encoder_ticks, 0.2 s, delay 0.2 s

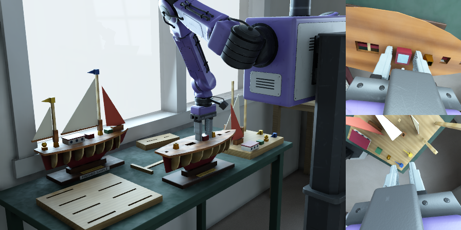R joints 111 63 60 94 -53 -93 1, 523 -367 281, 0 0 -100, 81 -58 0, 24. L joints 119 3 34 110 -58 -38 92, 397 62 149, 0 0 -100, 4 -100 0, 45. Torso joints 832. Base. Camera -640 1109 598, 74 -63 -24, -66 -75 -2
3313,2767,2727,3119,1441,985,2063,24,3403,2083,2430,3304,1393,1610,3090,45,832,0,0,2048

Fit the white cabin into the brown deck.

3333,2787,2720,3307,1399,996,2108,78,3455,2166,2437,3344,1424,1558,3044,45,831,0,0,2048
